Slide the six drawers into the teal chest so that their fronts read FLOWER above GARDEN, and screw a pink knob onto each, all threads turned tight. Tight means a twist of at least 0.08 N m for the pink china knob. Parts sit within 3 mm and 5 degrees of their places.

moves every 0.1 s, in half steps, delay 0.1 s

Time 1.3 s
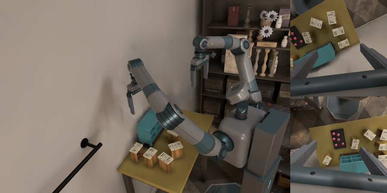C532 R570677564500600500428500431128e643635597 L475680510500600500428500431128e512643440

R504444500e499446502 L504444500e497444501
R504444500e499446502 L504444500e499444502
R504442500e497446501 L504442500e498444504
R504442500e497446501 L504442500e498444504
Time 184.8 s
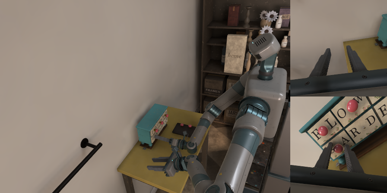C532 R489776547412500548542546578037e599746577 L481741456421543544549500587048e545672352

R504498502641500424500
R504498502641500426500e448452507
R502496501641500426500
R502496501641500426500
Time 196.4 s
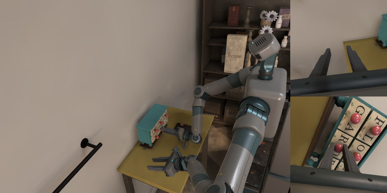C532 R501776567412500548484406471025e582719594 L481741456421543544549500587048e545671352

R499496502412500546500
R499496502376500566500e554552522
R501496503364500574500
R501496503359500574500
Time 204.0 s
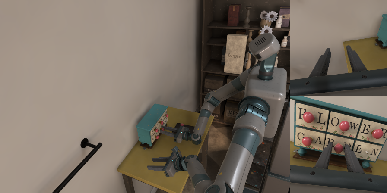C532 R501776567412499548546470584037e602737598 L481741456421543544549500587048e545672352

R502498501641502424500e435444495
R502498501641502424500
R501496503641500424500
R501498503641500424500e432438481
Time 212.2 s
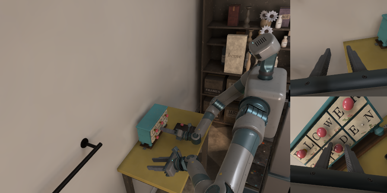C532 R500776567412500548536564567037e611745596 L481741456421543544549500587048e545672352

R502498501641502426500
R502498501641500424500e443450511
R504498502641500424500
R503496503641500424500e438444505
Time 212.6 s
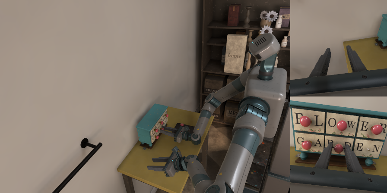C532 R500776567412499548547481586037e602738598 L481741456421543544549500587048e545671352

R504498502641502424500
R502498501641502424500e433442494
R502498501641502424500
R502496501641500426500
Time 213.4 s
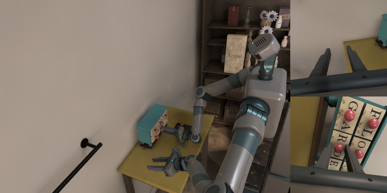C532 R500776567412499547487404474029e585722595 L481741456421543544549500587048e545672352

R501498503421500541500
R501498503382500562500
R501498503367500571500
R501498503362500573492e561558510
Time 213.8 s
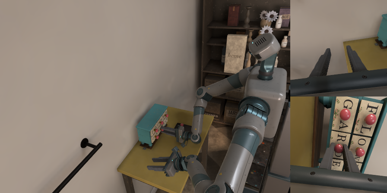C532 R500776567412500548509402516025e592728597 L481741456421543544549500587048e545671352

R501498503361500575500
R501498503361500575500
R501498503361500575500e555550497
R501498503361500575500
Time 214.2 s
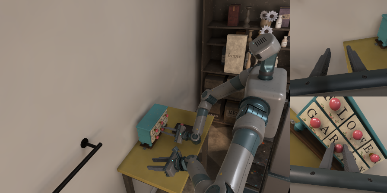C532 R500776567412500548544460580025e601737598 L481741456421543544549500587048e545672352

R501498503359500574500
R501498503359500574500e552544484
R501498503359500574500
R501498503361500575500e545538480
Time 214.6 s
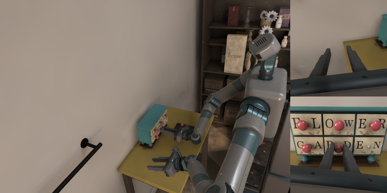C532 R500776567412500548545535582025e610744596 L481741456421543544549500587048e545671352

R501498503362500573500
R501498503373500567500
R502498501386500562500e531528478
R502498501397500555500
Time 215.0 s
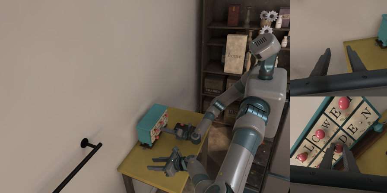C532 R500776567412500548513596525025e617750592 L481741456421543544549500587048e545672352

R500500500401500552500
R502500501402500551500
R501500503407500548500e522520479
R503500503432500535500
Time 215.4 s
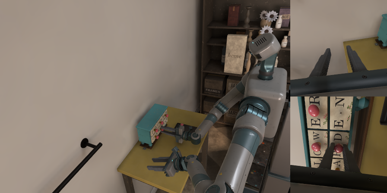C532 R500775567412500548488597479026e622754589 L481741456421543544549500587048e545672352

R504500502461500521500
hold
hold
hold
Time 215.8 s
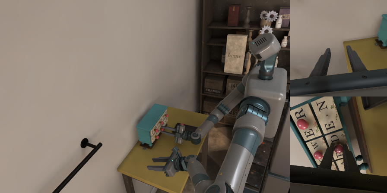C532 R500776568412500548477588459025e623755588 L481741456421543544549500587048e545672353

hold
R502500501497500501517
hold
hold
hold
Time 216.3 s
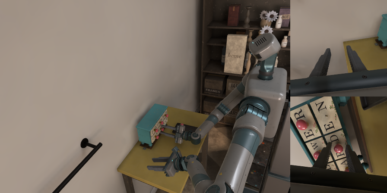C532 R500776568412500548477588458042e623755588 L481741456421543544549500587048e545672353

R504498500498500499500
R508498501497500497500
R521502506497498486500
R543506517497492466500
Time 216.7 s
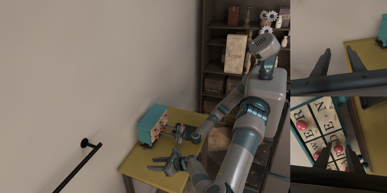C532 R501776568412504547481588456042e624755589 L481741456421543544549500587048e545671352

R561510529500482446506e543466600
R575510537505472429500e541440631
R581510540509462419500e525412646
R583508536515456415500e508392644
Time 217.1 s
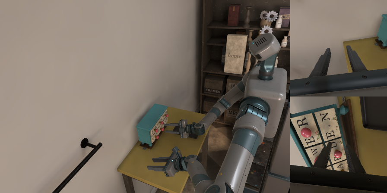C532 R512778574414537535521588458047e630747607 L481741456421543544549500587048e545672352

R580508533517450416500e492376637
R578508532519446417500
R577506534521442418500
R575504537521440416500
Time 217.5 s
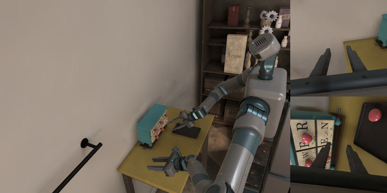C532 R523780578428566520562575477048e629728627 L481741456421543544549500587048e545672352

R574504541520436415500
R572504547518434414500
R569506552513434415500
R566508555509436415500
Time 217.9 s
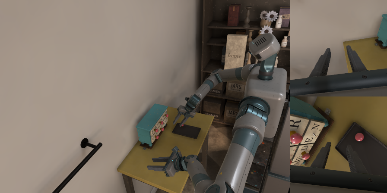C532 R536782586466594507593533516048e621706637 L481741456421543544549500587048e545671352

R556508553503444424500
R543508543497456438500
R527508528493470458500
R517506516495484476500
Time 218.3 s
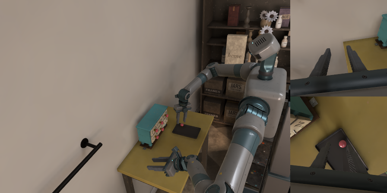C532 R542783592495600502593504537048e613696638 L481741456421543544549500587048e545671352

R510504508496492488500
hold
hold
hold
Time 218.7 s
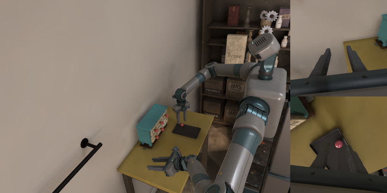C532 R543784593500600500592500540048e612695637 L481741456421543544549500587048e545671352

hold
R502516501
R504532500
R504546500
R504546500
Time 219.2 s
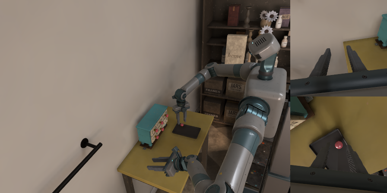C532 R543788593500600500592500540048e612697636 L481741456421543544549500587048e545671352

R502536501
R502524501499500502500
R502512501
R504504502499500502470
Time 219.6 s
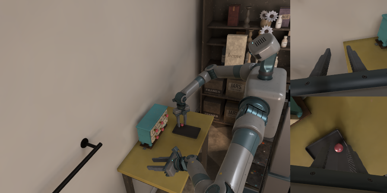C532 R543793593500600500592500540048e612700635 L481741456421543544549500587048e545671352

hold
hold
hold
hold
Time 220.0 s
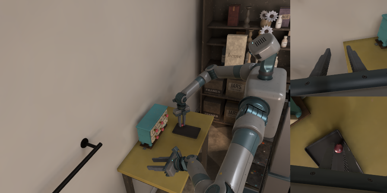C532 R543793593500600500592500540025e613700636 L481741456421543544549500587048e545671352

R502496501501492503492
R500490500502482505500
R497486501507460514500
R492482503512440524500
R488484504516424535500
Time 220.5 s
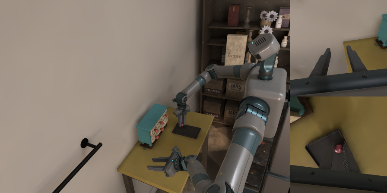C532 R542792593495600502586503552025e614699637 L481741456421543544549500587048e545671352

R482482501522414541500
R480484496528410544500
R477484493533410546500
R474484489539412546500
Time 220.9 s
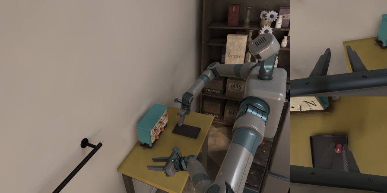C532 R539790593472596507551509586025e620697641 L481741456421543544549500587048e545671352

R472484489546414547500
R469482487555418546500
R467480486561424546500
R466478484568430545500
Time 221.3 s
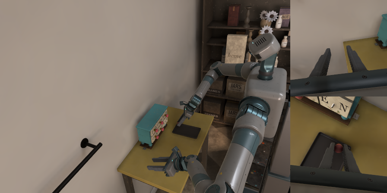C532 R534788592445583511505490599025e625699642 L481741456421543544549500587048e545671352

R464478481573436543500
R464478483582444542500
R462476482588454538500
R464474483594464534500
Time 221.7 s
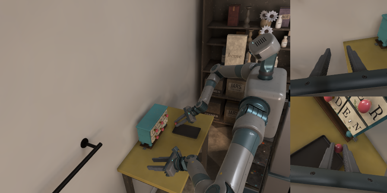C532 R528785589423561518479449583025e623705638 L481741456421543544549500587048e545671352

R464470483597472531500e427542440
R465472486602482525500
R467470486604490521500
R470470488604500516500
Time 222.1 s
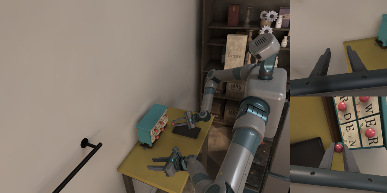C532 R521781587411531533480408533025e611712628 L481741456421543544549500587048e545671352

R473472491598506510500
R476474495586510507500
R480478496569510505500
R487484501549508503500
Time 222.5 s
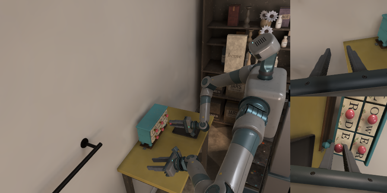C532 R517777585411509545485402489025e599718616 L481741456421544544549500587048e545671352

R493490501530504501500
R497494503515502500500
hold
hold
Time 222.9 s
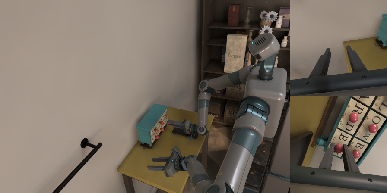C532 R515776585412500548485405472025e597719612 L481741456421543544549500587048e545671352

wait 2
R501500503
R498500504
R494500504502500501500
R491498505
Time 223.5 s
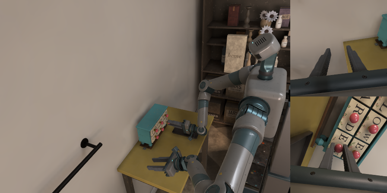C532 R515776586412500548485405472025e597719612 L481741456421543544549500587048e545671352

R489498506
R488498508
R491498507
hold
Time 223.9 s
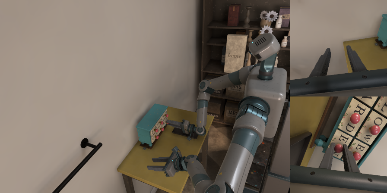C532 R513776587412499548485406471025e596719612 L481741456421543544549500587048e545671352

hold
hold
hold
R499498502456498523500
